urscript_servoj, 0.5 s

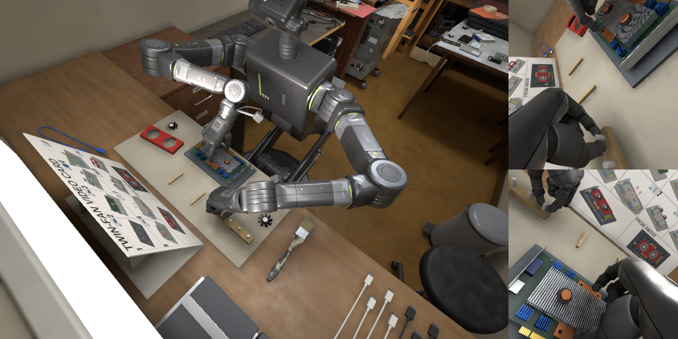R joints 113 17 -88 126 65 -99 106, 418 9 859, 0 1 -100, 100 1 0, 40, tips 15 9 124, 15 83 126, 6 45 64, -10 42 56, -22 42 51. L joints 112 51 -98 94 119 -57 -58, 560 169 838, 21 -1 -98, 0 100 -1, 0, tips 15 -37 125, 16 -58 126, 7 -43 74, -10 -40 66, -22 -39 60. Torso joints 140. Base. Camera 786 416 1531, -48 -33 -81, -66 75 9
servoj([1.9801, 0.3047, -1.5398, 2.1982, 1.1366, -1.7256, 1.8446]) # right
rq_move(150) # right
set_thumb([0.015, 0.009, 0.124]) # right
set_index([0.015, 0.083, 0.126]) # right
set_middle([0.006, 0.045, 0.064]) # right
set_ring([-0.010, 0.042, 0.056]) # right
set_little([-0.022, 0.042, 0.051]) # right
servoj([1.9604, 0.8869, -1.7031, 1.6423, 2.0751, -0.9892, -1.0183]) # left
rq_move(255) # left
set_thumb([0.015, -0.037, 0.125]) # left
set_index([0.016, -0.058, 0.126]) # left
set_middle([0.007, -0.043, 0.074]) # left
set_ring([-0.010, -0.040, 0.066]) # left
set_little([-0.022, -0.039, 0.060]) # left
set_torso([0.140])
set_base([0.000, 0.000, 0.0000])

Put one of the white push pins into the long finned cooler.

servoj([2.0723, 0.4225, -1.4307, 2.1912, 1.2772, -1.7386, 1.7136]) # right
rq_move(140) # right
set_thumb([0.015, 0.007, 0.124]) # right
set_index([0.015, 0.087, 0.125]) # right
set_middle([0.006, 0.044, 0.074]) # right
set_ring([-0.010, 0.040, 0.065]) # right
set_little([-0.022, 0.041, 0.057]) # right
servoj([1.9616, 0.8857, -1.7029, 1.6428, 2.0743, -0.9904, -1.0158]) # left
set_thumb([0.015, -0.041, 0.123]) # left
set_index([0.016, -0.055, 0.125]) # left
set_middle([0.006, -0.043, 0.071]) # left
set_ring([-0.010, -0.040, 0.063]) # left
set_little([-0.021, -0.039, 0.056]) # left
set_base([0.000, 0.000, -0.0001])
